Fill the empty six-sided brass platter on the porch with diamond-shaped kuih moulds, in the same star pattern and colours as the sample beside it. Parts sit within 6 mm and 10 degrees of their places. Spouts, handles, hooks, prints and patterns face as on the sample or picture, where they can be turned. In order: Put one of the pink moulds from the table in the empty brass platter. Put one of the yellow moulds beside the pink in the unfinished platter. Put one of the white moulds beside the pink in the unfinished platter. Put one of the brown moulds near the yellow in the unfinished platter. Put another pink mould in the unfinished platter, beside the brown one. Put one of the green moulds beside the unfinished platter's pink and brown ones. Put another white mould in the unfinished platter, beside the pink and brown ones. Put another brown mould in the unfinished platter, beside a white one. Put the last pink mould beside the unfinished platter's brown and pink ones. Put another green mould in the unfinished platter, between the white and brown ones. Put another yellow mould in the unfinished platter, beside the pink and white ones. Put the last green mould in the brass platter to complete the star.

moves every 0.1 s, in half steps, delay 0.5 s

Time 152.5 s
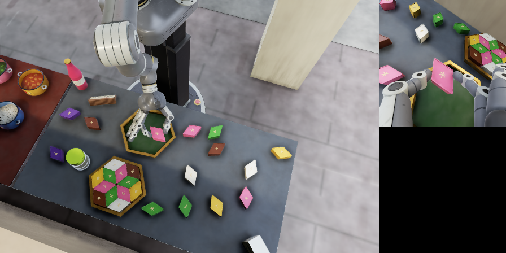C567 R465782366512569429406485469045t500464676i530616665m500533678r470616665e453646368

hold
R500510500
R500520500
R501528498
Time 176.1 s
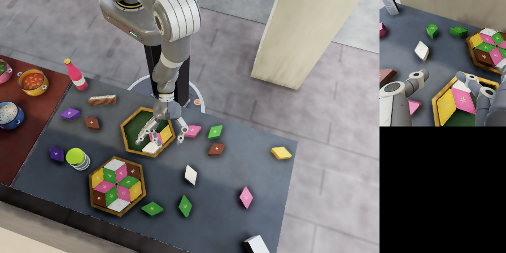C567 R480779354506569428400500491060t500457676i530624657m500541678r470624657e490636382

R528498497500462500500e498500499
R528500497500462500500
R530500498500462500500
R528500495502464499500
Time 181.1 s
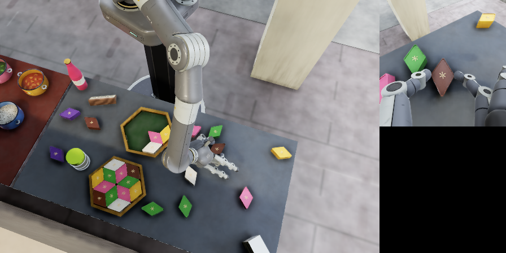C567 R530797351561569539554500416051t500462676i530621660m500536678r470621660e498668380

R439470539502534499500
R437482538502534499500
R435492540502536501500e473474492
R439496541502536501500e474484490
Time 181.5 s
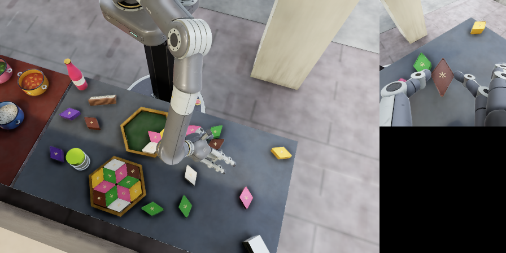C567 R525784353564570533546499411051t500461676i530615665m500536678r470615665e498655382

R441500541500534500500e468490487
R439500539500534500500e463494483
R437500538502536501500e459498482
R439500541502536499500e454504479
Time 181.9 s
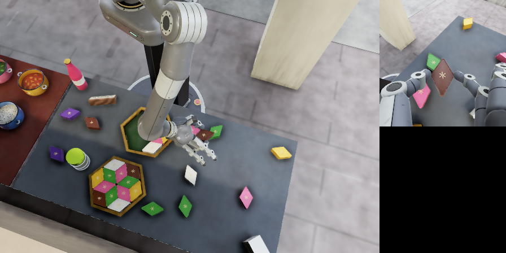C567 R512778361571569514520499402051t500462676i530616665m500536678r470616665e494642382

R441500541501536498500e449508475
R439500539500536500500e445512474
R441502540500534500500e437520474
R441502540500536500500e435522473
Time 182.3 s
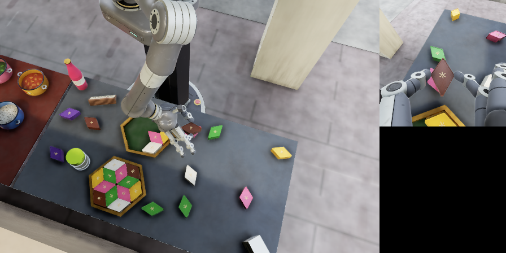C567 R499777369572569495493499400051t500462676i530616665m500536678r470616665e488639380

R441504540502536501500e428532476
R443510540501534498500e418544473
R448518535501532498500e417554477
R456524529500528500500e424556483
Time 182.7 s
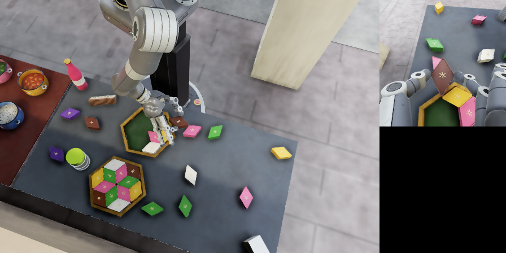C567 R485778378568569475465500406051t500462676i530616665m500536678r470616665e477640375

R472526519500518500500e447548489
R487524511500508500500e472540496
R495516503
hold
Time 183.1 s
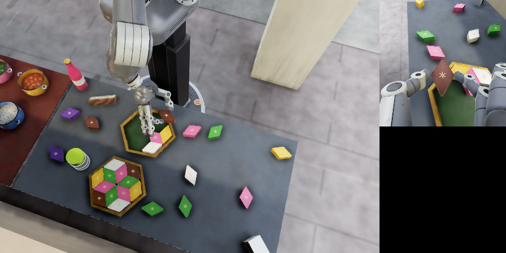C567 R472779386559569458442500419051t500462676i530616665m500536678r470616665e461647369

hold
hold
R499506502
R497514503501502498500
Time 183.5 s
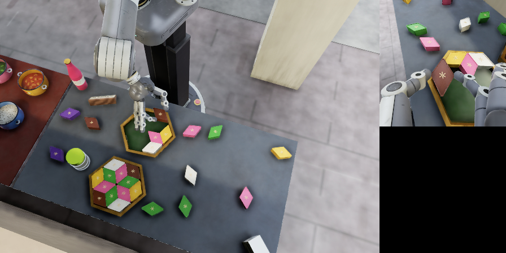C567 R467785389553569451432500426051t500462676i530616665m500536678r470616665e449658366

R497520503
R499522502
R500522500
R500522500
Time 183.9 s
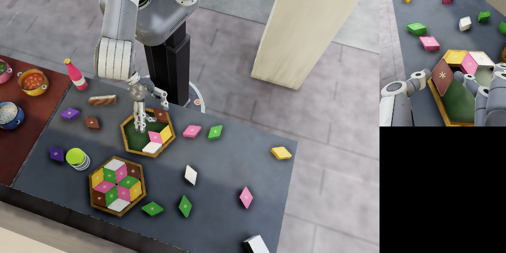C567 R467785389553569451433500426051t500462676i530616665m500536678r470616665e449658366

R499520502e504522499
R499516502
hold
R500502500
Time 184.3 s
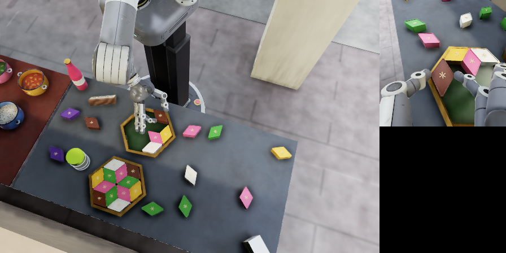C567 R466790390553569451432501427051t500462676i530616665m500536678r470616665e446663366

hold
hold
Rt500501500i500503498r500503498
Ri500501499m500499500r500501499
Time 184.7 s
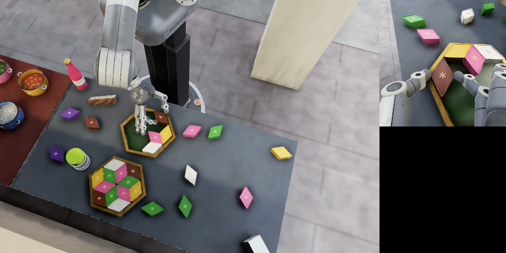C567 R466794390553569451432501427051t500462676i530616665m500536678r470616665e446668366

Rt500499500i500500499m500501500r500500499
Rt500498500i500499501m500502500r500499501
Rt500496500m500504500
Rm500504500
Ri500503497r500503497
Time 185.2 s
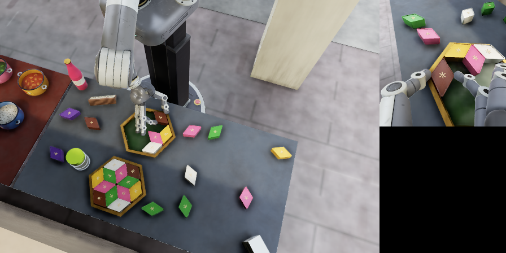C567 R466794390553569451432501427051t500461676i530616665m500536678r470616665e446668366

Ri500506495r500506495
R500498500i500505495r500505495
R500488500i500505496r500505496
R502474501i500505495r500505495
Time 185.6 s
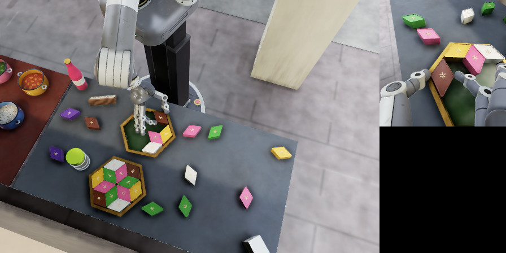C567 R466794390553569451432501427054t500460676i530617664m500538678r470617664e446668366

R512456495498494499500e520454502
R524444488498486499500e542432506
R541450480499478498500i500503497r500503497e557428510
R553462475497472495500i500503497r500503497e571440514
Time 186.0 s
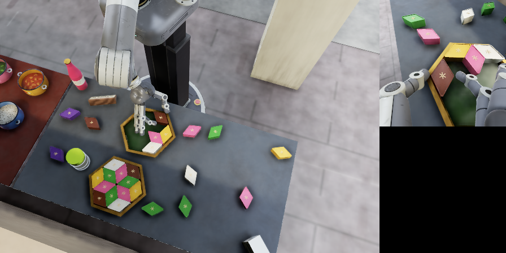C567 R466793390553569451432501427059t500458676i530620661m500540678r470620661e446668366

R558478471497470495500i500503497r500503497e574456517
R563490470497468495500e568466517
R563496470497468495500i500506495r500503497e560476517
R561502469497468495500r500503497e556484516
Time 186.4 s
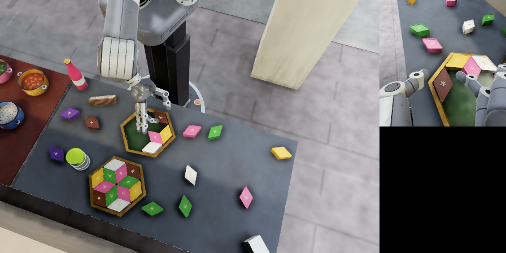C567 R470783388557568454437500422059t500458676i530620661m500541678r470620661e451658366

R561508469497470495500i500505496r500503497e552492515
R560512471497470495500i500503497e548502514
R551522475499474498500r500505496e539518511
R539528480499480498500r500506495e527528506
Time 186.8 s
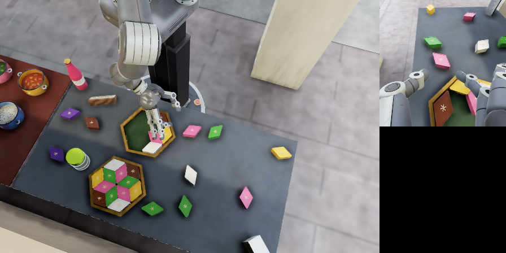C567 R484779382569565468457501410060t500458676i530618663m500541678r470618663e466647370

R524528488499488498500e515528500
R509524496500494500500r500505496
R502514501r500505496
R500504500r500505496
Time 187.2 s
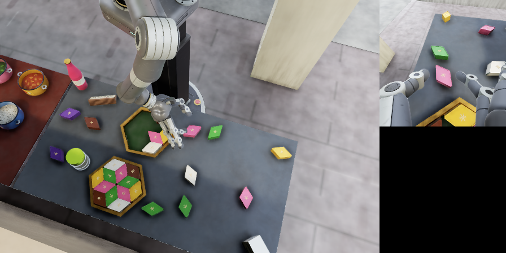C567 R497781376577562484480500402060t500458676i530623658m500541678r470615665e477646373

Rr500504496
hold
R500500500t500501500m500499500
R500512500t500502499i500497502m500496499r500502498
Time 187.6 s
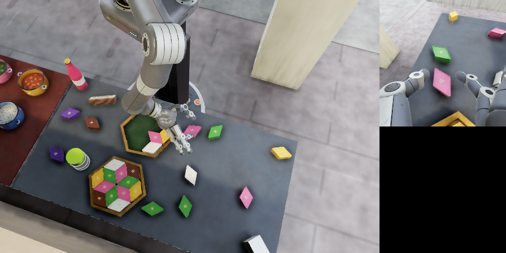C567 R502787374578562491488500401060t500458676i530625657m500541678r470619662e482651374

R498526499t500502500i500501500m500498500r500504496
R498536499t500502500i500498501m500497500r500503497
R498538501t500500501i500502499m500500501r500505496
R499530502t500501500e497536497
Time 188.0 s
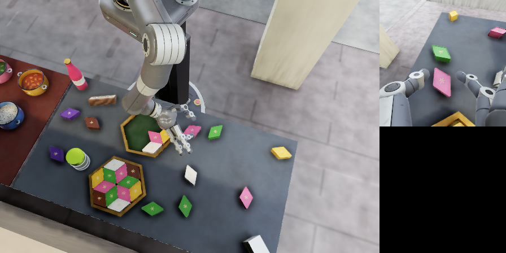C567 R502787374578562491488500401060t500458676i530625657m500541678r470621660e482652374

R500520500e501522498
R500510500500502500500r500504496e502514501
Rm500500499e502504501
R499500502500500500500
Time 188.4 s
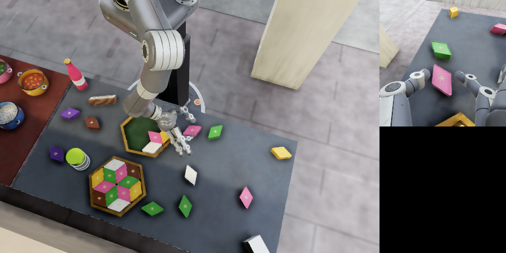C567 R502793374578562491488500401055t500459676i530623658m500538678r470619662e481657373

Rr500504496
Rt500504500m500496500r500503497
Rt500505500
Rm500495500
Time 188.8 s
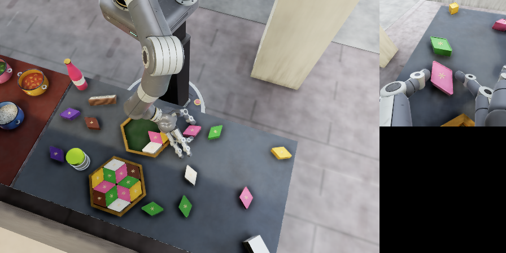C567 R502798374578561490487500401055t500460676i530624657m500538679r470622659e480662372

Rt500505500m500495500
Rt500505500m500495500
Rt500501500m500499500
Rt500501499i500498501m500497499r500502498
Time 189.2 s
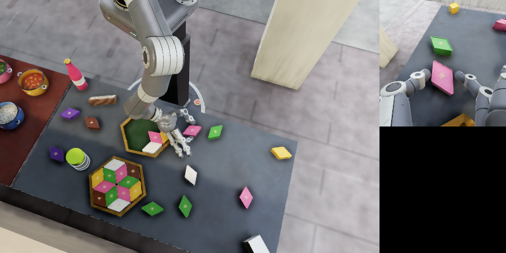C567 R502797374578561490487500401052t500461676i530624657m500537678r470621660e480662372

Ri500497502r500501499e474492490
Rt500503499i500497502m500496499r500500499e452484485
Rt500503500r500501499e444484484
Re444486486
Ri500504497r500503498e441488488
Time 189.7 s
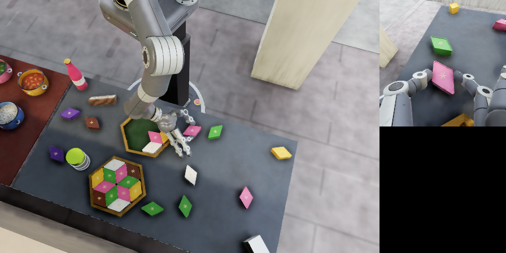C567 R502797374578561490487500401045t500465676i530624658m500534678r470621661e480662372

Re439488489
Re438490491
Re440494493
Re439494495
